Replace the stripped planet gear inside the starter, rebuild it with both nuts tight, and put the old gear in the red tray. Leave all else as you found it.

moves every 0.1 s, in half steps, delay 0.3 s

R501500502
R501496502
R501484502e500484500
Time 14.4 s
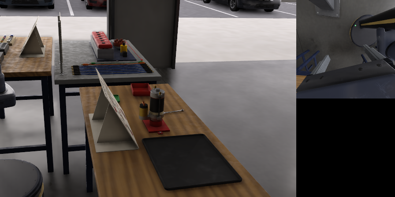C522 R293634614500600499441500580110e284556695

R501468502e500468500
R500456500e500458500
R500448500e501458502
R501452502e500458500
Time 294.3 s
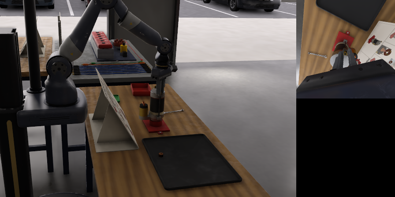C522 R520652639499600500451500413017e455541629

hold
hold
R500498500500500500483
hold
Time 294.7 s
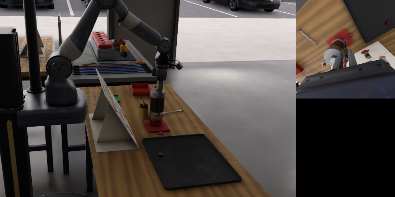C522 R520652639499600500495500400017e455541629

hold
hold
R497500499500510500500
R497500499500550500500
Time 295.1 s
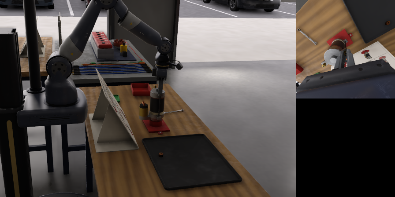C522 R520652639499600500495500400010e455541629

R497500499500588500500
R497500499500604500500
R497500499498606501500
R497500499498606501500
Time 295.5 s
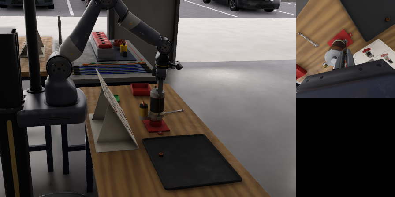C522 R520652639499600500479500402009e455541629

R497500499498606501500
R497500499498608501500
R497500499498606501500
R497500499500606500500
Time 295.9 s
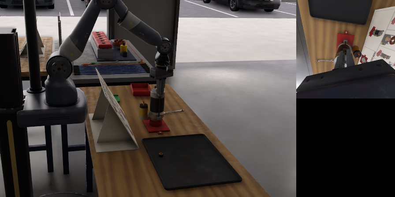C522 R520652639500600500416500446009e455540628

R497500497500608500500
R497500497498606501500
R497500497499606503500
R497500499501606502500
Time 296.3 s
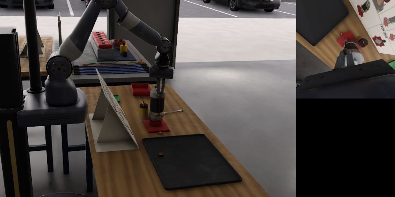C522 R520652639500600500403500524009e454540629

R497500499500606500500
R497500499500608500500
R497500499500606500500
R497500499498606501500
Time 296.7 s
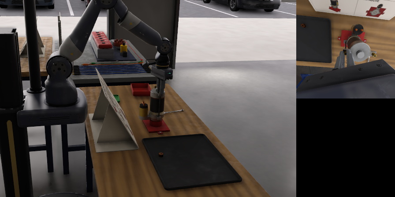C522 R520652639500600500449500586009e455540629

R497500499498606501500
R497500499500606500500
R497500499500606500500
R497500499500608500500
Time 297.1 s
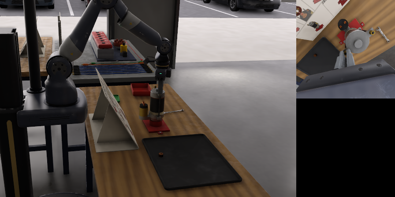C522 R520652639500600500528500596009e455540629

R497500499500606500500
R497500499500606500500
R497500499500606500500
R497500499500606500500
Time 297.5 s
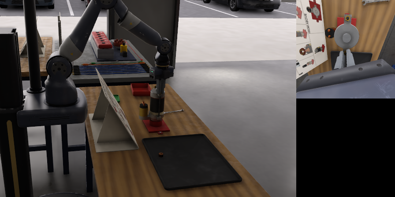C522 R520652639500600500588500547009e455541629

R497500499498598501500
R497500499498558501500
R497498499500518500510
R497498499500502500508
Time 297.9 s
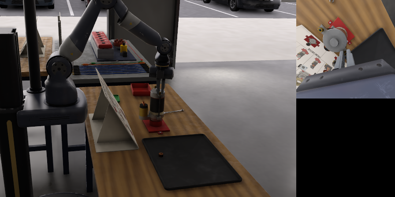C522 R520652639500600500595500468009e455540629

hold
hold
hold
hold
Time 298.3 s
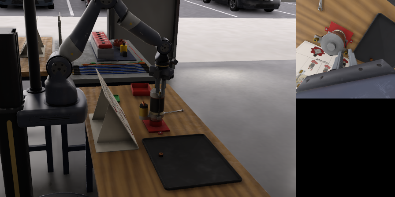C522 R520652639500600500584500445017e455540629

R499500498502458499500
R499500498502416499500
R499498498500400500500
R498498501500400500500
R498500501500400500500
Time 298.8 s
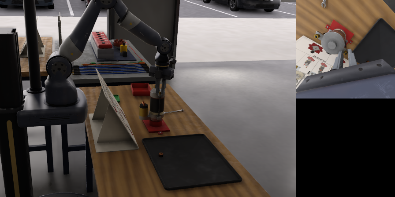C522 R520652639500600500594500465017e455541629

R499500498502400499500
R499498498503400501500
R499498498500398500500
R497500499500400500500
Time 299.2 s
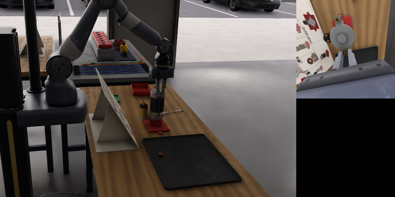C522 R520652639500600499592500539017e455540629

R497500499500400500500
R499498498502398499500
R500498500502400499500
R497498499500400500500
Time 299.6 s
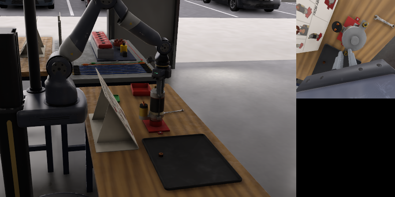C522 R520652639500600500540500592017e455541629

R497500499500400500500
R499500498500400500500
R500498500500400500500
R498498501502400499500
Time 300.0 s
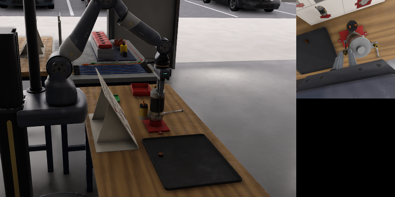C522 R520652639500600500465500594017e454540629

R497500499502398499500
R499500498500400500500
R499498498500400500500
R499498498500400500500
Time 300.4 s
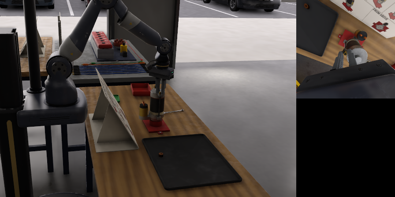C522 R520652639500600500410500544017e455540629

R497498499500406500500
R497500499500442500500
hold
hold
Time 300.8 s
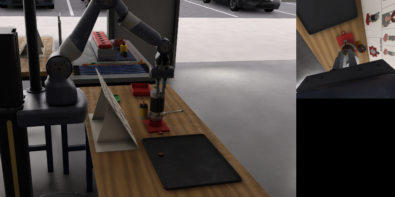C522 R520652639500600500404500471017e455541629

hold
R500498500502500499483
hold
hold
hold
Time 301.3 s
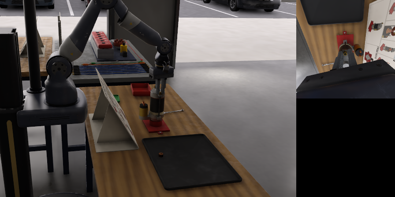C522 R520652639500600500411500455017e455541629

R497498499500524500500
R497500499498564501500
R497500499498590501500
R497500499500596500500
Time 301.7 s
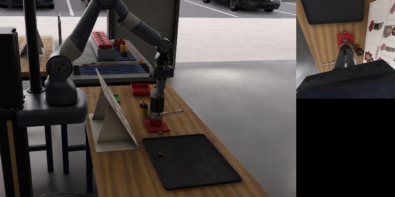C522 R520652639500600500411500454009e455541628

R497500499500600500500
R497500499500600500500
R497500499500600500500
R497498499501600502500
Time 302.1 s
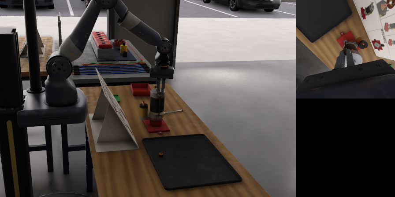C522 R520652639500600500401500512009e455540629

R497498499499600503500
R497500499498600501500
R497500499500598500500
R497500499500598500500
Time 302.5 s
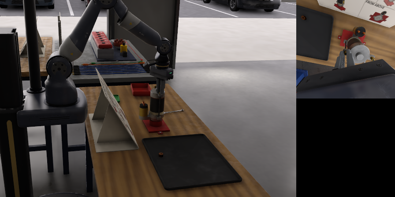C522 R520652639500600500436500577009e455540628

R497500499500600500500
R497500499500600500500
R497498499500598500500
R497500499500598500500
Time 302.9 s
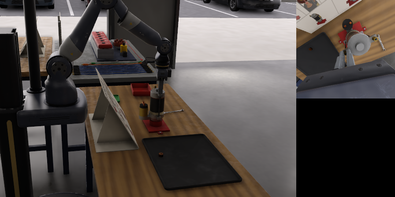C522 R520652639500600500506500600009e455541629

R497500499498600501500
R497498499498602501500
R497498499500602500500
R497500499500598500500
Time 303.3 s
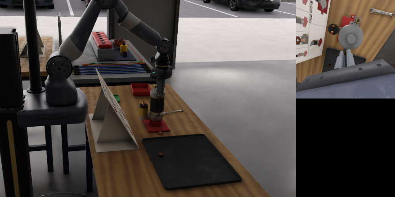C522 R520652639500600500565500576009e455541629

R497500499500598500500
R497500499500600500500
R497500499498600501500
R497500499498602501500
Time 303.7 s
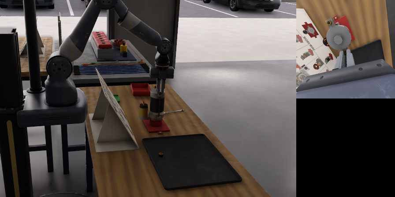C522 R520652639500600500600500500009e455541629

R497498499500578500500
R497498499500538500500
R497498499500510500511
hold
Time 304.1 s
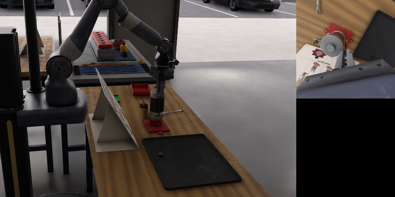C522 R520652639500600499573500432009e455541629

hold
hold
hold
hold
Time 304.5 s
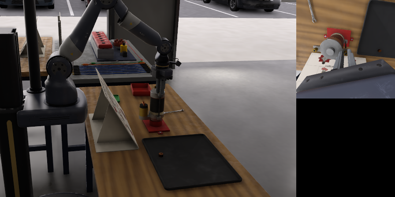C522 R520652639500600500560500420019e455541629

R499472498500496500500
R502446504500486500506
R510444526500458500500
R521462552500432500500
R529488570500418500500
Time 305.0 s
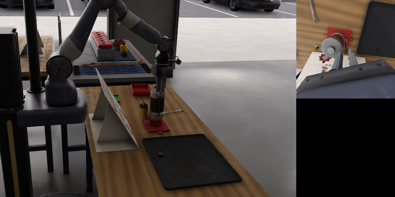C522 R520648639500600500562500422022e454540628

R532508578502416499500
R533516579503416501500
R534520581502416499500
R529534575502416499500
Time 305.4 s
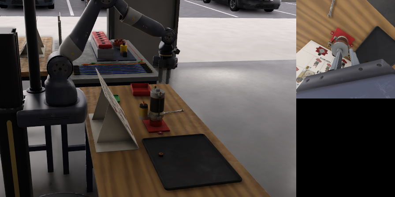C522 R525642651500600499593500463027e453540632

R526548567502416499500
R523562556502416499500
R519572548502416499500
R518576545502416499500
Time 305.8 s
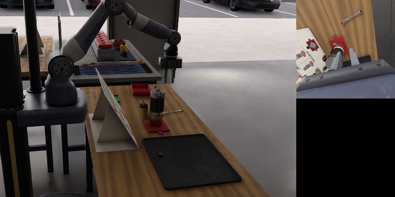C522 R532648668500600500597500526027e462548641

R517574543502416499500
R517574543502414499500
R518574545502416499500
R518576545502416499500
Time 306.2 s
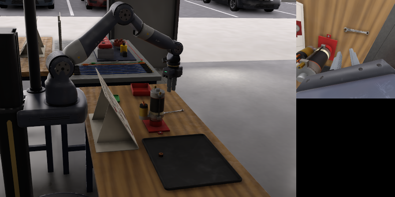C522 R537664679500600500562500578027e470560649

R517574543502418499500
R514564537501426497500
R512552532501440497500
R506528517500466500500
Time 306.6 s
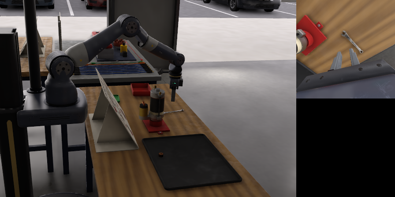C522 R541681689500600500503500600027e477575657

R502508504500488500500
hold
hold
hold
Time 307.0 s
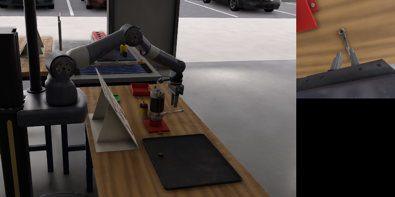C522 R544691695500600500467500594026e480587662

R501512506500498500500
R501526513500496500500
R500538511
R501540502502498499500
R499532498
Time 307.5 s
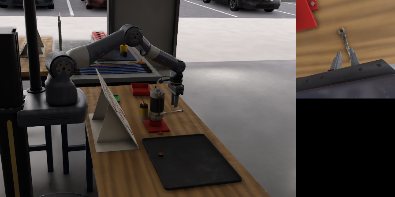C522 R544692696500600500466500594026e481588662

R499520498
hold
R499502498
R499498498500500500474
